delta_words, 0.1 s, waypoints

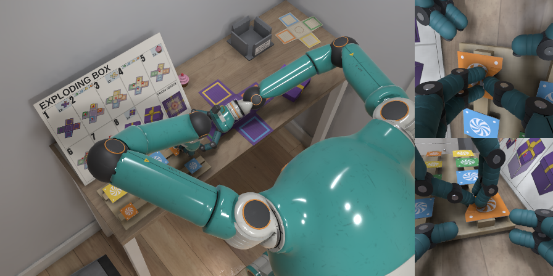R -54 1204 742, -85 35 -40, -45 -8 89, 50, tips 0 -34 131, 12 33 132, -12 33 132. L -86 1196 710, -25 92 29, 57 38 -72, 0, tips 0 8 145, 12 -7 146, -12 -6 147. Base. Camera 2021, 0 85 52, 100 0 0

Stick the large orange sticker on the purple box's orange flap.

R left 3 down 7 near 1 tipaway 0 close 1t500500500i500500500m500500500 L up 1 away 1 tipaway 0t500494497i500503499m500506497 B500500500
